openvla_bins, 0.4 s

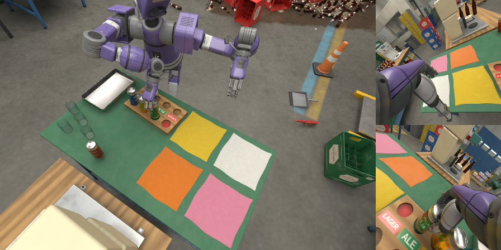R -195 -111 1105, -6 53 85, -39 77 -51, 45, tips 15 12 124, 24 73 126, 6 72 125, -10 43 56. L 206 -193 957, -7 53 85, 18 -83 53, 96, tips 15 12 123, 21 -106 124, 4 -106 125, -13 -107 122. Base. Camera 1035, 6 -53 -85

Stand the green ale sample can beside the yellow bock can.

128 129 130 128 128 128 80 128 128 128 128 128 128 128 128 128 128 128 128 128 128 128 128 128 128 255 128 128 128 128 128 128 128 128 128 128 128 128 128 128 128
